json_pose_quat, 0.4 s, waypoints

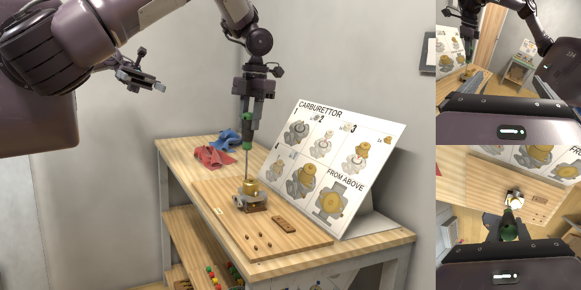R 553 -115 234, -12 -2 -99, 12 -99 0, 32. L 391 178 327, -14 -99 -7, -94 11 33, 110. Base. Camera -20 -769 427, 56 78 -28, 81 -58 1
{"right": {"position": [0.553, -0.115, 0.234], "rotation": [0.005, 0.996, 0.059, -0.062], "gripper": 0.032}, "left": {"position": [0.391, 0.178, 0.327], "rotation": [0.583, 0.564, -0.466, 0.354], "gripper": 0.110}, "base": [0.000, 0.000, 0.000]}

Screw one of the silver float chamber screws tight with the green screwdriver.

{"right": {"position": [0.552, -0.120, 0.232], "rotation": [-0.023, 0.922, -0.383, -0.058], "gripper": 0.000}, "left": {"position": [0.391, 0.178, 0.326], "rotation": [0.583, 0.564, -0.465, 0.354]}}
